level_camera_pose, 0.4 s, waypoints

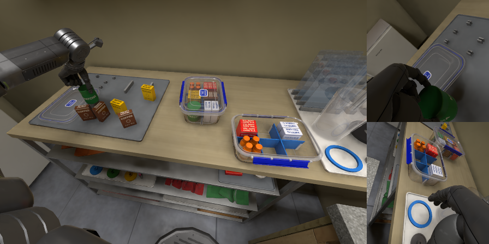R 594 314 161, 0 100 0, -83 0 56, 96, tips 15 -12 123, 21 106 124, 4 106 125, -13 107 122, -28 104 102. L -429 365 545, 0 100 0, 89 0 -46, 32, tips 11 -15 124, 21 -82 125, 6 -43 74, -10 -40 66, -22 -39 60. Base. Head 19 43. Camera 1336, -2 74 68, 100 3 0
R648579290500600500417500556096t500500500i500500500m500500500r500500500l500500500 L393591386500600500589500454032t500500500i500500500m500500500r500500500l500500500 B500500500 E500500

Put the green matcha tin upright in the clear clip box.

R648579290499600500417499556096 L406576382500600500581500442017t501491499i500508499
